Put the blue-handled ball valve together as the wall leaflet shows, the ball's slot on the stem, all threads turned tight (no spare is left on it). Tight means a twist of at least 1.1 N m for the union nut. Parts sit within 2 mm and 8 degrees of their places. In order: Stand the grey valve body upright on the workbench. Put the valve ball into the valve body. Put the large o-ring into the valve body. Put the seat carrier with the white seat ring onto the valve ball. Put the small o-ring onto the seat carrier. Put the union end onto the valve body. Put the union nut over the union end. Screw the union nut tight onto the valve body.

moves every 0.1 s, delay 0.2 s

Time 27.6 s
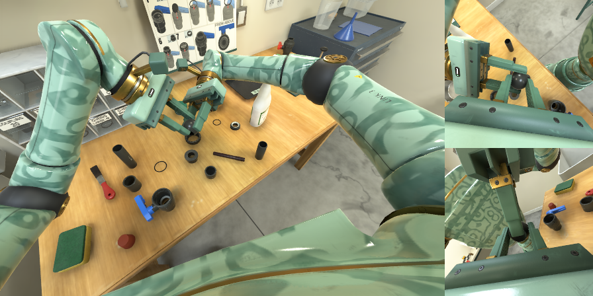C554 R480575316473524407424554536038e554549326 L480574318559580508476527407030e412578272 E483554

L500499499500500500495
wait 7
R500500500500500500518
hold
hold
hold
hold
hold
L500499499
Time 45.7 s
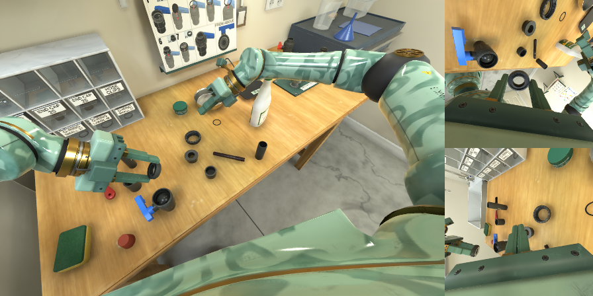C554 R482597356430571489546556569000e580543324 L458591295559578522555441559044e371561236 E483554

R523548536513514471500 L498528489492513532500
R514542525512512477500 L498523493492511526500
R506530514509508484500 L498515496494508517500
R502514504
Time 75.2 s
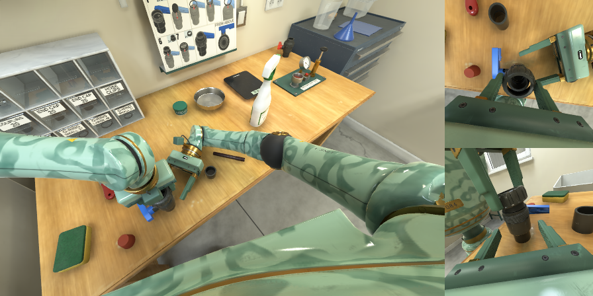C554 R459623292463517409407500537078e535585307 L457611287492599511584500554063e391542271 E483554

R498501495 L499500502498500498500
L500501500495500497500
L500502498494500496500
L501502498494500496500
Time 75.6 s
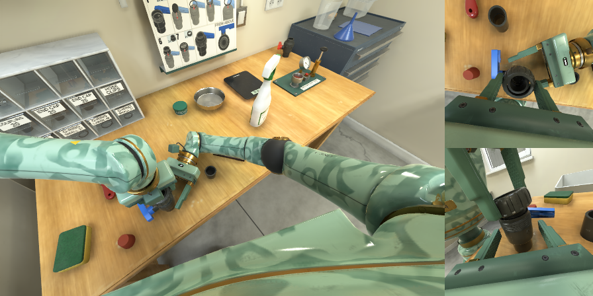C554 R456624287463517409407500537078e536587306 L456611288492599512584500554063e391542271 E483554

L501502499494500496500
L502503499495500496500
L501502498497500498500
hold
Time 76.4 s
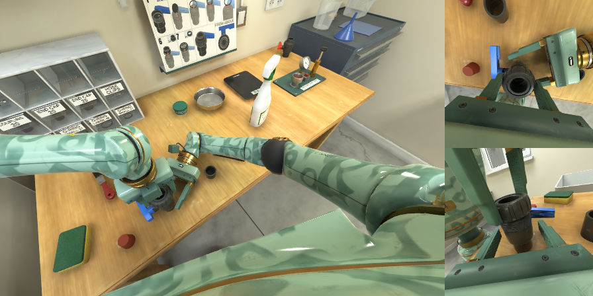C554 R456624287463517409407500538078e536587306 L457613288500600500584500554063e388545269 E483554

R500499500500500500462 L500501499
L499502499
L499503499
L500503500500504500500
L501502499499524500500
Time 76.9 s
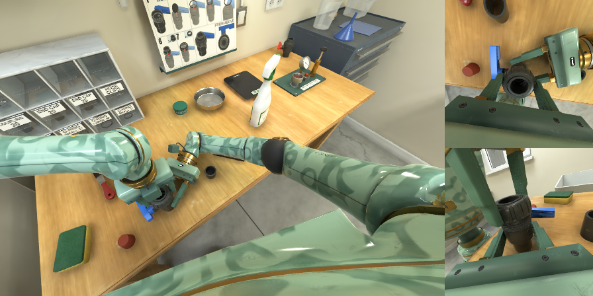C554 R456624287463517409407500537053e536587306 L456614288500600500584500554064e388545269 E483554

L501501499499545500500
L500501499500555500500
L500501499500558500500e499514496
L500501499500558500500
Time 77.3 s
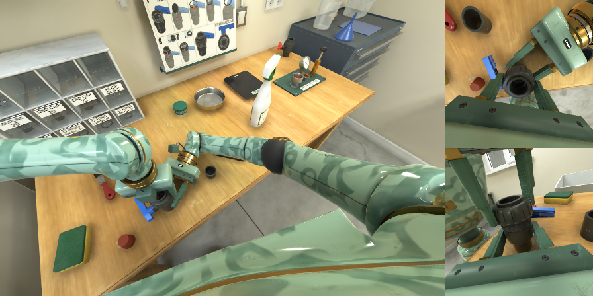C554 R456624287463517409407500538053e536587306 L456614288500600500599500512063e388547268 E483554

L500501499500558500500
L500501499500558500500
L500501500500557500500
L500501500500558500500e501513497
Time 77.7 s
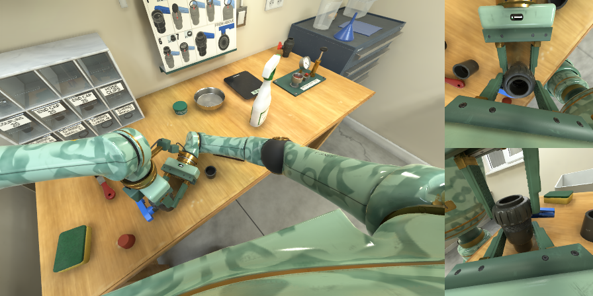C554 R456624287463517409407500538053e536587306 L456614288500600500573500431063e388552267 E483554

L500501500500558500500
L500501499500557500500
L500501500500557500500e501513496
L500501500500558500500
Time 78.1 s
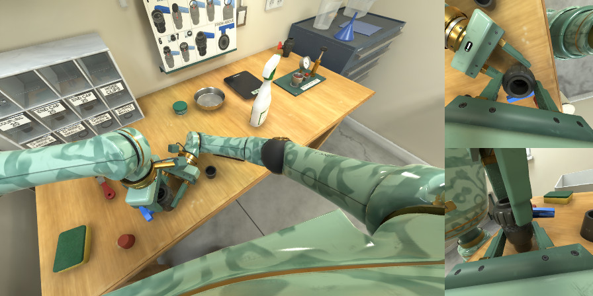C554 R456624287463517409407500538053e536587306 L456614288500600500495500400063e388557265 E483554

L500501500500558500500
R501500499 L500501500500558500500
L500501500500558500500e502515495
L500501500500558500500
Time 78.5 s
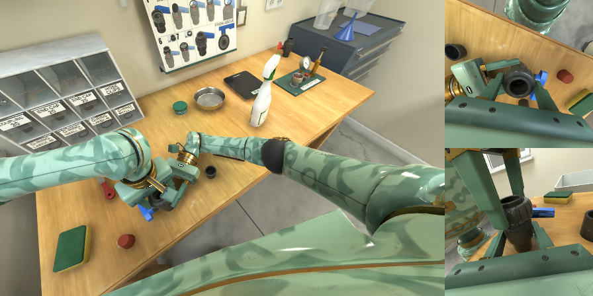C554 R456624287463517409407500538053e536587306 L456615288500600500420500440063e388561264 E483554

L500501500500558499500
L500501500500558499500
L500501500500557499500e503515494
L500501500500557499500
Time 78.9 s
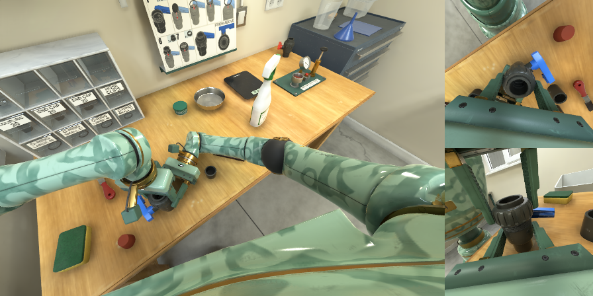C554 R456624287463517409407501538053e536587306 L456615288500600499402500522063e389567262 E483554

L500501500500558499500
L500501500500558499500e505516493
L500501500500557499500
L500501499500558500500
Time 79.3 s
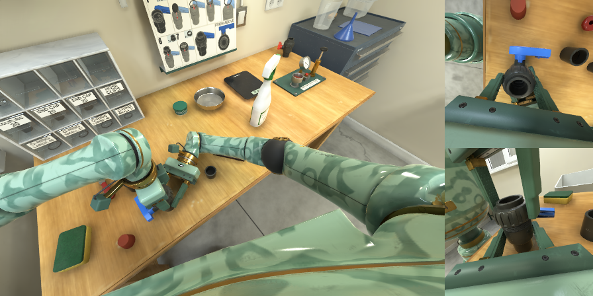C554 R456624287463516409407501538053e536587306 L456615288500600500464500593063e391574260 E483554

L500501500500554500500
L500501500500534500500e505511496
L500501500500512500500
hold
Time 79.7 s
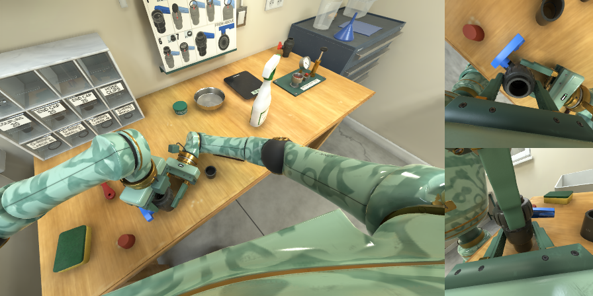C554 R456624287463516409407500538053e536587306 L457615288500600500531500595063e393578258 E483554

hold
L500500500
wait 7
L500500500500498500512
L500501500500493500500
L500501499500474500500
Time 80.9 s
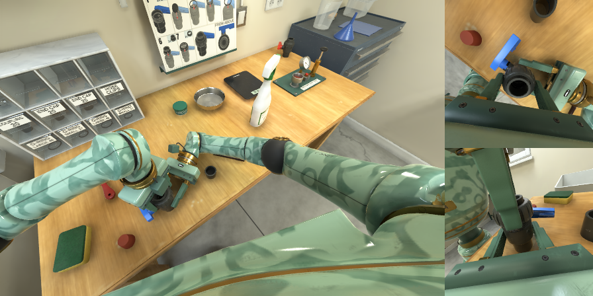C554 R456624287463517409407500538053e536587306 L457615288500600500534500594075e394579258 E483554

L500500499500455500500
L500499499499446500500e495487505
L501499500500444500500
L501499500500444500500
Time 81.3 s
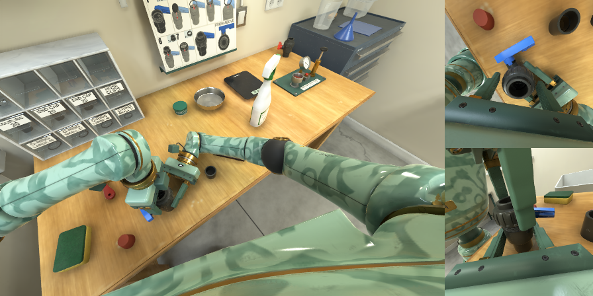C554 R457624287463517409407500538053e536587306 L456615287500600500488500599075e392576259 E483554

L500499499500444500500e496488504
L500499499500444500500
L500499500500443500500
L500499500500444500500e497489503
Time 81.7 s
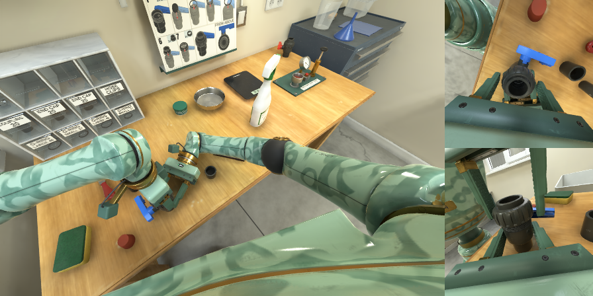C554 R457624287463517409407500538053e536587306 L456615287500600500417500556075e390570261 E483554

L501500500500444500500
L501500499499444500500
L500499499499444500500e498490504
L500499500500443500500
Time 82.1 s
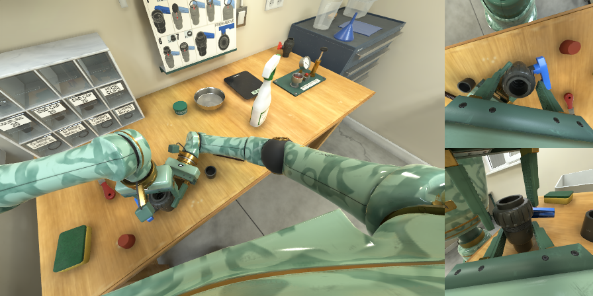C554 R457624287463517409407500538053e536587306 L457615288500600500407500464075e389564263 E483554

L500500500500444500500
L500499500500444500500e499490503
L500499499500444500500
L501500499500444500500
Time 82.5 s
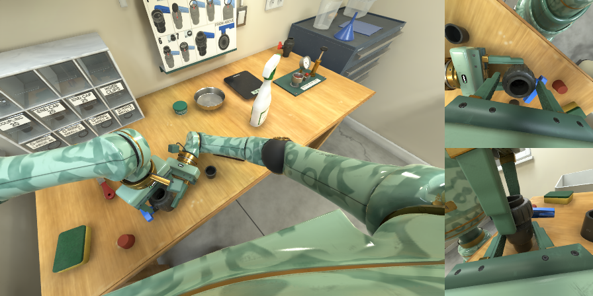C554 R457624287463517409407500538053e536587306 L456615288500600500466501406075e388559264 E483554

L500500500499444500500
L500499500499444500500e501491503
L500499499500444500500
L501500499500444500500
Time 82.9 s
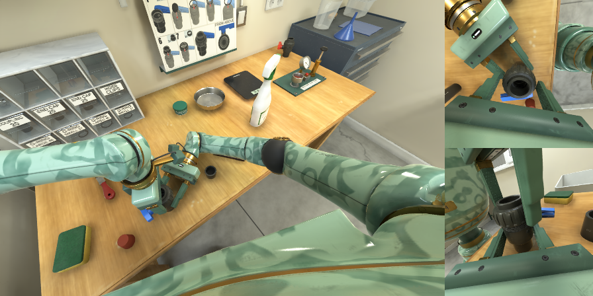C554 R457624287463517409407500538053e536587306 L456615288500600500549500413075e388555266 E483554

L500500500500448500486
L500499500500469500500
L500499500499495500500e500502500
L500499500500524500500
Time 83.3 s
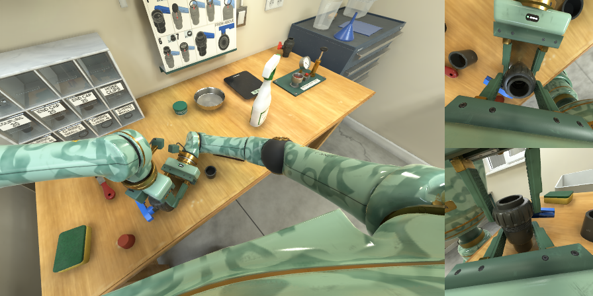C554 R456624287463517409407500538053e536587306 L456615287500600501593500462064e388551267 E483554

L500499500500546500500
L500499500500555500500
L500499500500557500500
L500499500500557500500e500512496
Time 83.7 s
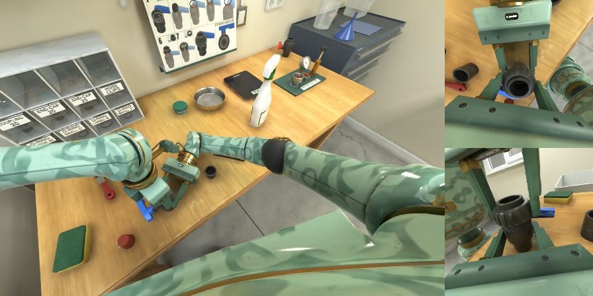C554 R456624287463516409407500538053e536587306 L456615287500600500560500420064e388554266 E483554

L500499500500557500500
L500499499500556500500
L500499499500556499500
L500499500500557499500
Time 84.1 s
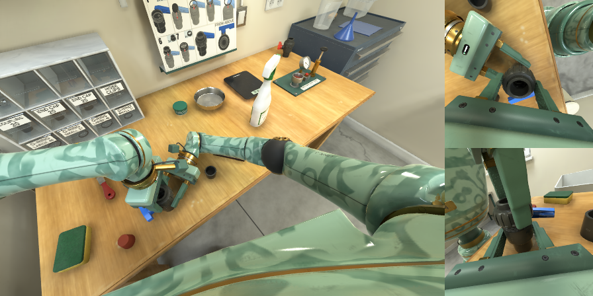C554 R456624287463516409407500538053e536587306 L457615288500600500489500401064e388558265 E483554

L500499500501556500500e501512496
L500499500501556500500
L500499500500556500500
L500499500500557500500
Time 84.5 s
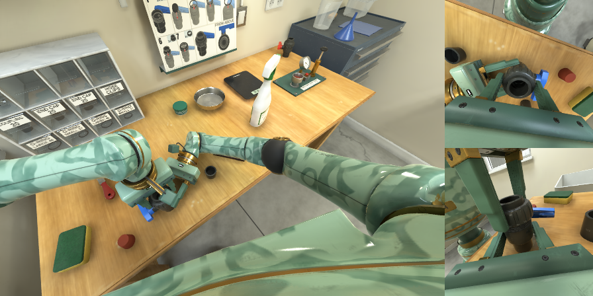C554 R456624287463517409407500538053e536587306 L457615287500600500412500452064e388563263 E483554

L500499500501557500500e502513495
L500500499501557499500
L500500499500556499500
L500500500500556500500
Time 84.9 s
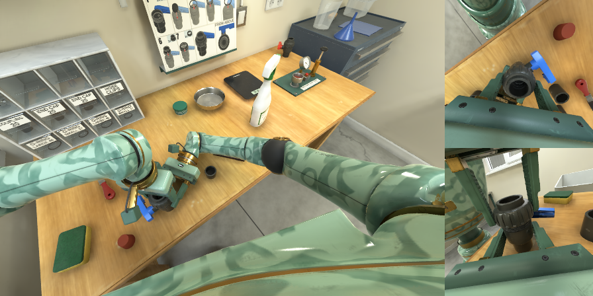C554 R456624287463517409407500538053e536587306 L457615287500600500403500525064e389567262 E483554

L500500500500556500500e504514495
L500500500500556499500
L500500500500556499500
L500500500500557499500
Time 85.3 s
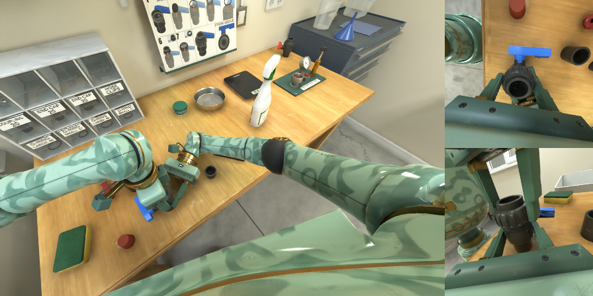C554 R456624287463516409407501538053e536587306 L457616287500600500465500594064e391574260 E483554

L500500500500553500500e506514494
L500500500500532500500
L500500500500511500500
hold
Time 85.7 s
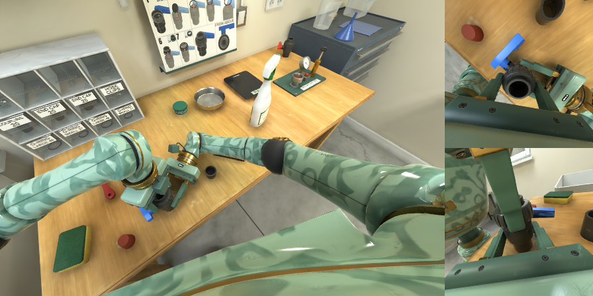C554 R456624287463516409407500538053e536587306 L457616288500600500532500595064e393578258 E483554

hold
L499499500500498500511
L499499499500493500500
L500500499500473500500
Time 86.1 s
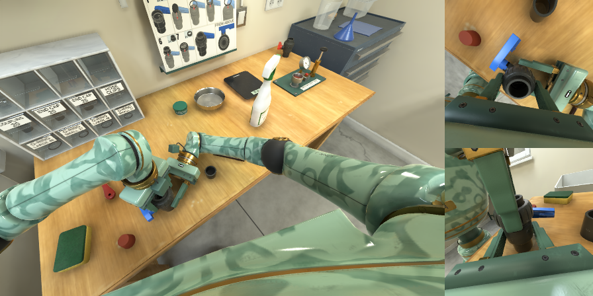C554 R456624287463516409407500538053e536587306 L457616288500600500536500593066e394579258 E483554

L501500499500454500500
L501499500500445500500e495488505
L501499500500444500500
L500500499500444500500
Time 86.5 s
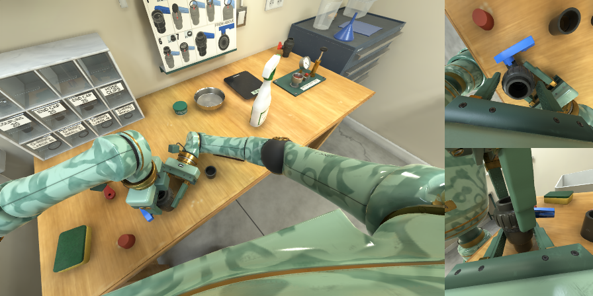C554 R456624287463517409407500538053e536587306 L456616288500600500477500597075e392575259 E483554

L500500499500444500500e496489504
L500499499499444500500
L500499500499444500500
L500499500500443500500e498489503
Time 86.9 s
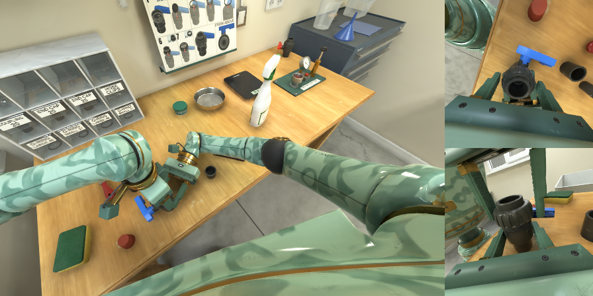C554 R457624287463517409407500538053e536587306 L457616287500600500417500556075e390570261 E483554

L501499500500444500500
L501500499500444500500
L500500500500444501500e498490504
L500499500500444501500
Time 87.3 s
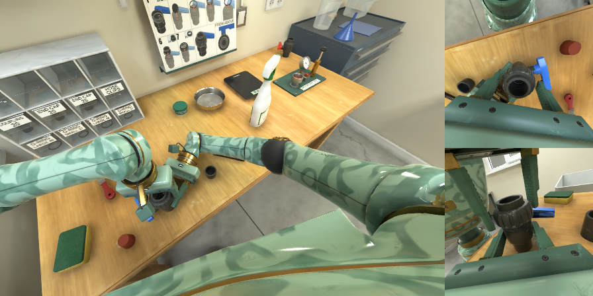C554 R457624287463517409407500538053e536587306 L457616288501600500404500474075e389565263 E483554

L501499499500444500500
L500499499500444500500e499491503
L500499500499444500500
L500500500499444500500
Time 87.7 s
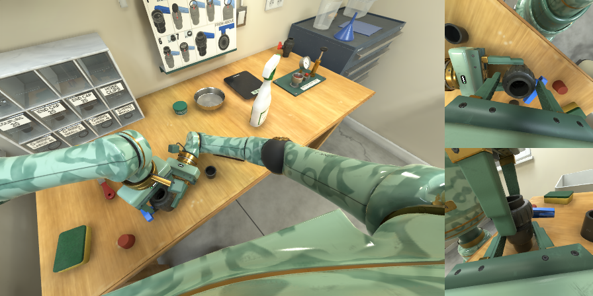C554 R456624287463517409407500538053e536587306 L456616287500600500466500406075e388559265 E483554

L500499500500444500500
L500499499500444500500e500492502
L500500499500444500500
L501500500500443500500
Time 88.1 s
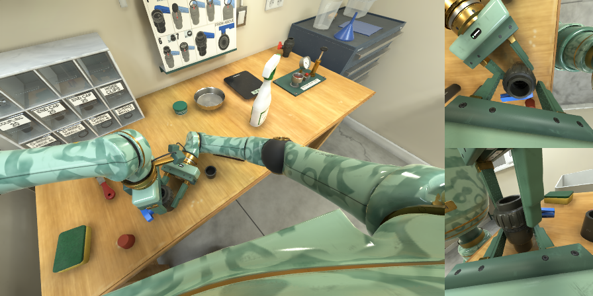C554 R457624287463517409407500538053e536587306 L456615288500600500539500408075e388555266 E483554

L501499500500448500487
L500499500500469500500
L500500499499496500500
L500500499499524500500e500507498
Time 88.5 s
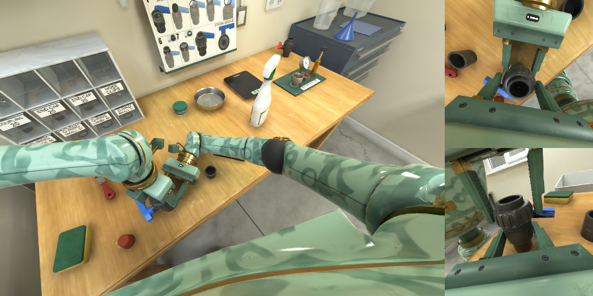C554 R456624287463517409407500538053e536587306 L457616288500600500593500462064e388551267 E483554

L500500500500546500500
L500500500500555500497
L500500500500556500500
L500500500500556500500e499512496
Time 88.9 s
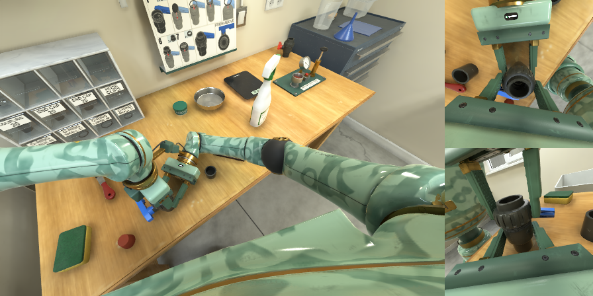C554 R456624287463517409407500538053e536587306 L457616288500600500568500426064e388553267 E483554

L500500500500557499500
L499500500500557499500
L499500500500556500500
L500500500501556500500
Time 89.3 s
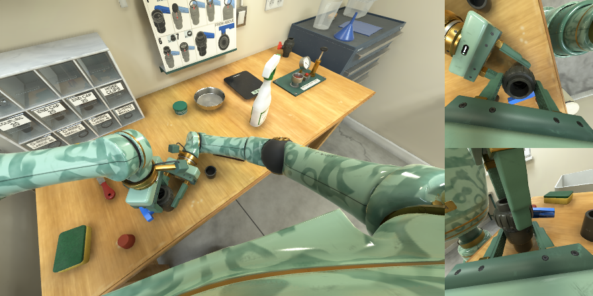C554 R456624287463516409407501538053e536587306 L457616288501600500478500402064e388559265 E483554

L500500500500557500500e502513496
L500500500500557500500
L500500500500556500500
L500500500501556500500
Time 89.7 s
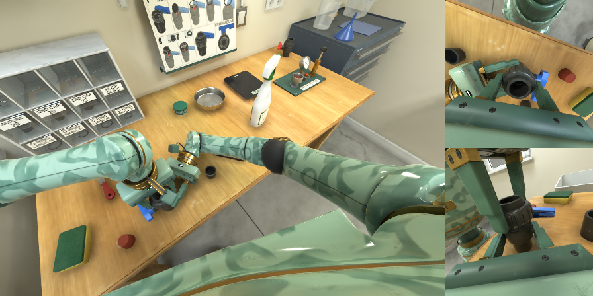C554 R456624287463516409407500538053e536587306 L457616287500600499418500443064e388562264 E483554

L500500500501557499500
L500500500500556499500e502514494
L500500500500556500500
L500500500500557499500
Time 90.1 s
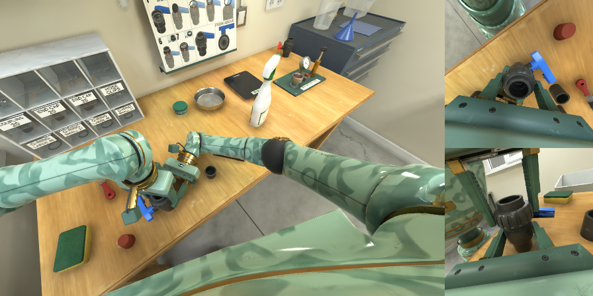C554 R456624287463517409407501538053e536587306 L456616288500600500403500525064e389567262 E483554

L500500500500556499500
L500500500500556499500e504515494
L500500499500556499500
L500500499500557499500
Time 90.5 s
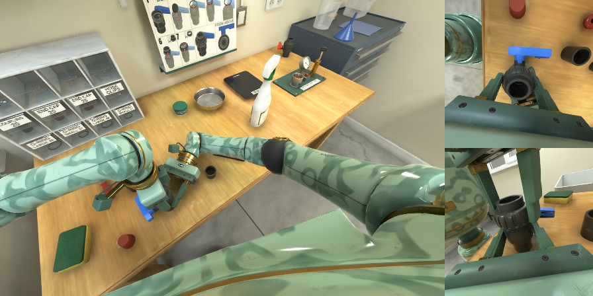C554 R456624287463516409407501538053e536587306 L456616288500600500455500589064e391572261 E483554

L500500500500553500500
L500500500500533500500e504510496
hold
hold
